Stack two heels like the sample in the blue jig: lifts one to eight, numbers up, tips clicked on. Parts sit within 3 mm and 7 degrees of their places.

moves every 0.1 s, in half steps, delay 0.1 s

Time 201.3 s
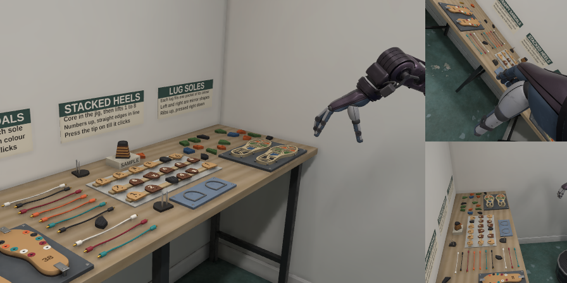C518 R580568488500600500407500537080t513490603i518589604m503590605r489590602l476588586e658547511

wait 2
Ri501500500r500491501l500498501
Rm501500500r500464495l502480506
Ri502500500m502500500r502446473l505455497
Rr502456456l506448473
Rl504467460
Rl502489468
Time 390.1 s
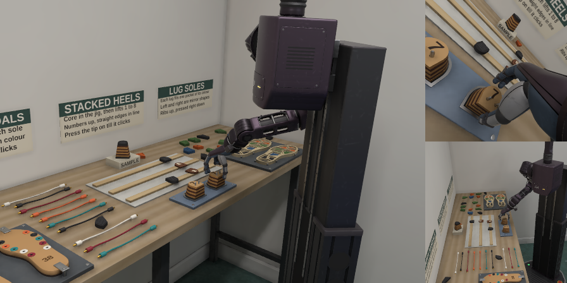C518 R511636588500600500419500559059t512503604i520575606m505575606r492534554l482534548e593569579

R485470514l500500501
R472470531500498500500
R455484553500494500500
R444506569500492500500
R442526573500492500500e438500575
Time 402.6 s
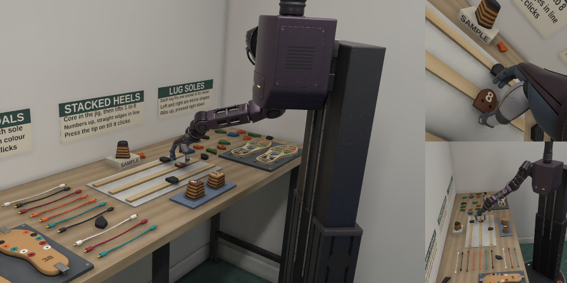C518 R476642631500600500424500565058t512504604i520575605m505575605r492533556l482533550e557575605

R498518497t500505500i500495500m500495500
Rt500505500i500495500m500495500
Rt500505500i500495500m500495500
Ri500495500m500495500
Rt500499500i500495500m500499500
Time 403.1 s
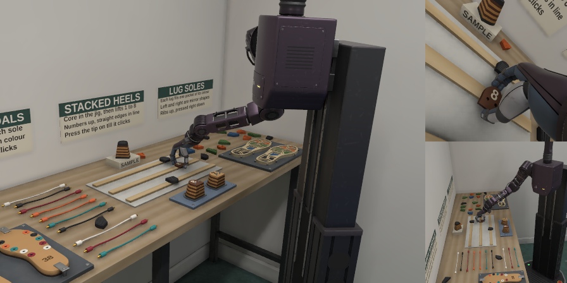C518 R476645631500600500424500565043t513511604i520567605m505567605r492533556l482533550e555576604

Rt500499500i499500500
Rt500506500i500499500m500498500r499500499
Rt501512499i499497500m500495499r500500498l500500498
Rt501514498i500495499m500494498r500500497
R499498498
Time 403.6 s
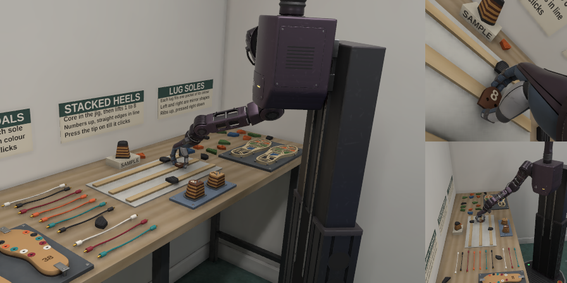C518 R476645631500600500424500565041t513512605i520565605m505566606r492533555l482533549e555576604

R499488498t500513498i500493499m500492498r500500498l501500498
R503474493t500512498i499493499r500500498e509486515
R519464474500498500500r500500498l501500498
R538462451r500500498l500500498
R556466431500496500500
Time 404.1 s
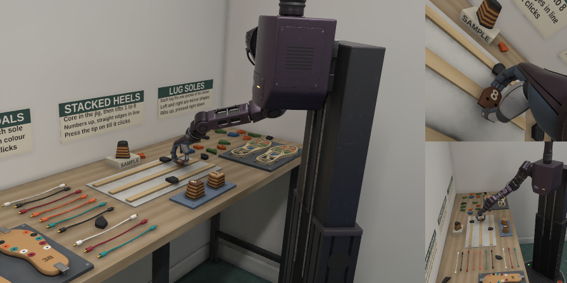C518 R478640628500600500423500564039t512513604i520564605m505565605r492533551l483533546e562574604

R564470421r500500498l500500498
R566474417500496500500
R565476418500496500500
R566476417499496498500t501513498m500493499r499501499l500501499
R566478417499496498500e567480452
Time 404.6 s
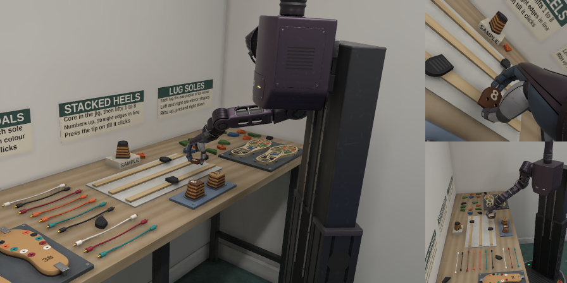C518 R494633609499600500421499562039t512513604i520564605m505565605r492533549l483533544e578572595

R561488423500496500500e559480450
R555498429500496500500
R539502448r500501499l500501500
R523504465
R508504483
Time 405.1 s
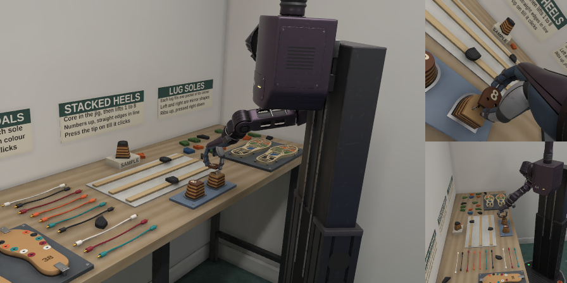C518 R509630591500600500420499560039t513513604i520564605m505565605r491534548l482534543e593568581

hold
R499500498
hold
hold
R500502496
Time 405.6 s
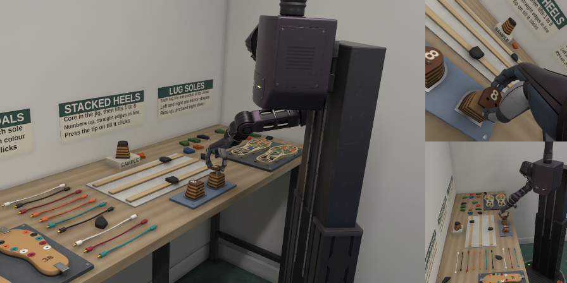C518 R511630589500600500420500559039t513513604i520564605m505565605r492535548l482535543e595567579

R500506493
R500508496
R498508497
R499508498
R499510498
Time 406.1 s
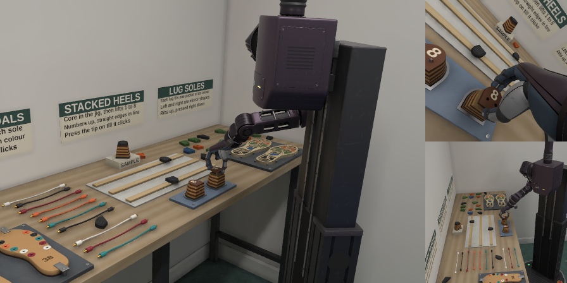C518 R511632588500600500420500559039t513513604i520564605m505565605r492535548l482535543e595568578

R499510498
R499510498
R499510498
R499508498
hold
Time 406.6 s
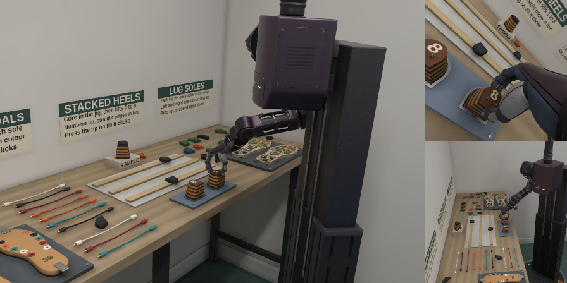C518 R511635588500600500420500559039t513513604i520564605m505565605r492535548l482535543e594569578

R498502497
hold
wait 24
Rt500512498r500501499
Rt500506500i500497500m500497500r500501500
Rt500499500i500501500m500501500r500499500
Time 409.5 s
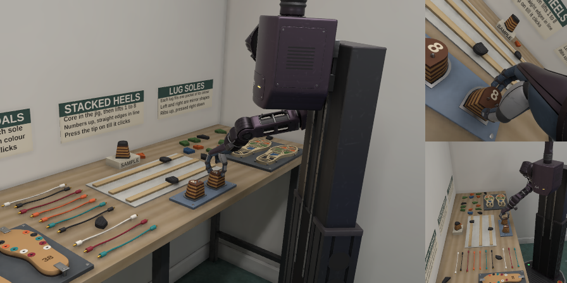C518 R511635588500600500420500559039t512513604i520564605m505565605r492535547l482535543e594569577

Rt500498500i500503500m500502500r500499500
Rt500496500i500505500m500504500
Rt500492500i500509500m500509500r500500502l500500501
Rt500493500i500507500r500499503l501498502
Rt500496500m500504500r500501504l500498504
Rr500500505l500499503
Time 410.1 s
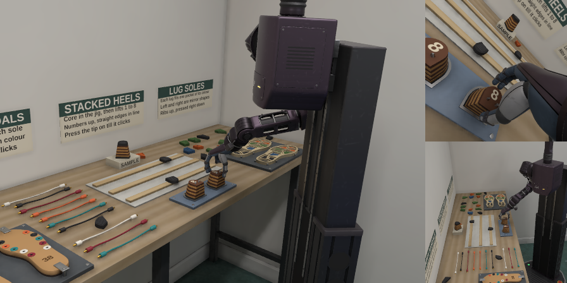C518 R511635588500600500420500559055t512505604i520573605m505574606r492534549l482534544e594569577

Rl500500502
Rr500499503l500500501
R499492498r500500502l500500501
R499480498l500500501
R481476500500502500500r500500501l500500501
